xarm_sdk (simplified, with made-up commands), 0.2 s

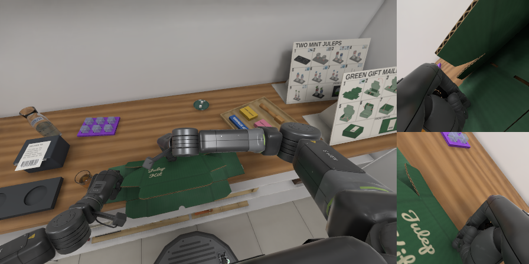R 421 22 851, 1 1 -100, 90 43 1, 0, tips 21 43 81, 20 32 117, 6 44 74, -10 40 66, -22 39 60. L 372 202 812, 38 -9 -92, -90 21 -39, 0, tips 21 -44 80, 17 -50 125, 6 -44 75, -10 -40 66, -22 -39 60. Base. Head -12 48. Camera 80 -17 1385, 63 -14 -76, -21 -98 1
right.set_servo_cartesian([420.8, 21.6, 851.1, 179.4, -0.1, 115.7])
right.set_gripper_position(0)
right.move_thumb(21.0, 42.7, 80.7)
right.move_index(20.3, 32.0, 116.7)
right.move_middle(6.4, 43.6, 74.5)
right.move_ring(-9.9, 39.9, 66.2)
right.move_little(-22.2, 38.8, 59.8)
left.set_servo_cartesian([372.3, 201.9, 812.3, -156.8, 0.2, -103.0])
left.set_gripper_position(0)
left.move_thumb(20.9, -44.3, 80.5)
left.move_index(16.8, -50.4, 125.2)
left.move_middle(5.8, -43.7, 74.9)
left.move_ring(-9.7, -40.4, 65.9)
left.move_little(-22.1, -38.7, 59.7)
base.move(0.0, 0.0, 0.0)
head.move(-11.9, 48.0)

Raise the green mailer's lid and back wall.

right.set_servo_cartesian([416.6, 21.6, 832.5, 179.6, -0.1, 115.9])
right.move_thumb(21.1, 44.2, 80.7)
right.move_index(16.3, 52.0, 124.7)
right.move_middle(6.1, 43.9, 74.6)
right.move_ring(-10.0, 39.9, 66.1)
right.move_little(-22.2, 38.8, 59.7)
left.set_servo_cartesian([372.3, 201.8, 802.5, -157.8, 0.1, -103.0])
left.move_thumb(20.9, -43.7, 81.2)
left.move_index(15.9, -54.9, 126.0)
left.move_middle(5.8, -43.7, 74.8)
left.move_ring(-9.7, -40.4, 65.8)
left.move_little(-21.8, -38.4, 59.4)
base.move(-0.1, 0.0, 0.0)
